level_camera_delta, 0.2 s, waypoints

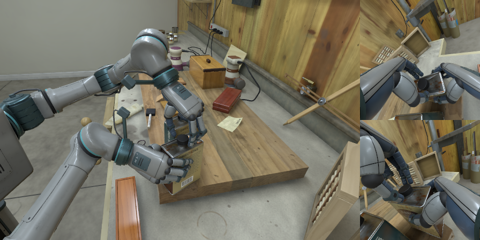R 11 387 402, 66 48 58, 66 -1 -75, 50, tips 15 10 123, 22 75 123, 4 75 124, -12 74 120, -27 72 108. L 16 324 413, 0 100 1, -83 0 56, 42, tips 15 -19 122, 24 -76 123, 6 -77 123, -8 -31 79, -18 -32 70. Camera 557, 1 55 83, 100 -2 0

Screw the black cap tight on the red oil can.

R500500500500500500485t498539486i499475494m501484496r501492498l500496500 L500500499501474500499t500500500i500500500m500500500r500500499l500500500
